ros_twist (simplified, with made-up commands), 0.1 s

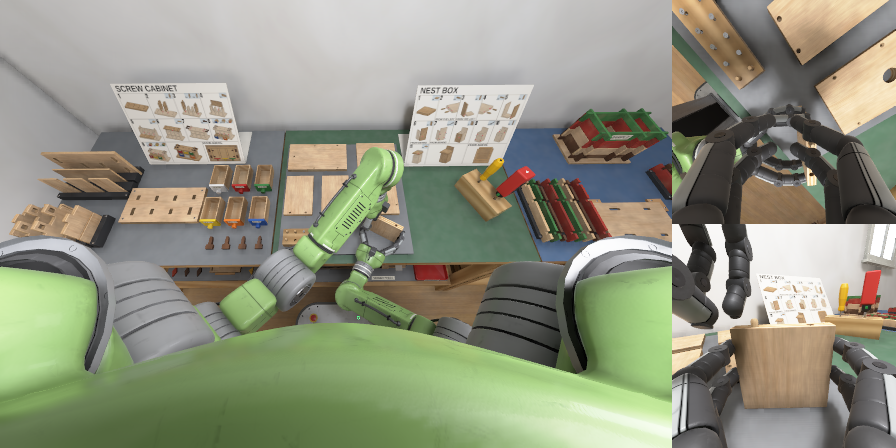R 403 -167 82, 87 -49 0, -49 -87 -1, 102, tips 18 -59 147, 18 59 147, -18 59 147, -18 -59 147. L 407 -101 151, 2 -2 -100, 80 -60 3, 15, tips 18 14 145, 18 -17 147, -18 -16 147, -18 15 147. Base. Head 0 65. Camera 92 -2 787, 42 0 -91, 0 -100 0

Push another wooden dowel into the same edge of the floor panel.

right_twist: {linear: {x: 0.000, y: 0.003, z: 0.000}, angular: {x: 0.00, y: 0.00, z: 0.00}}
right_gripper: {position: 0.087}
right_thumb: {thumb_x: 0.000, thumb_y: 0.000, thumb_z: 0.000}
right_index: {index_x: 0.000, index_y: 0.000, index_z: 0.000}
right_middle: {middle_x: 0.000, middle_y: 0.000, middle_z: 0.000}
right_ring: {ring_x: 0.000, ring_y: 0.000, ring_z: 0.000}
left_twist: {linear: {x: -0.035, y: 0.210, z: -0.038}, angular: {x: 0.01, y: 0.03, z: -0.46}}
left_gripper: {position: 0.018}
left_thumb: {thumb_x: 0.000, thumb_y: 0.000, thumb_z: 0.000}
left_index: {index_x: 0.000, index_y: 0.000, index_z: 0.000}
left_middle: {middle_x: 0.000, middle_y: -0.011, middle_z: 0.000}
left_ring: {ring_x: 0.000, ring_y: 0.011, ring_z: 0.000}
cmd_vel: {linear: {x: 0.000, y: 0.000}, angular: {z: 0.00}}
head: {pan: 0.00, tilt: 0.00}
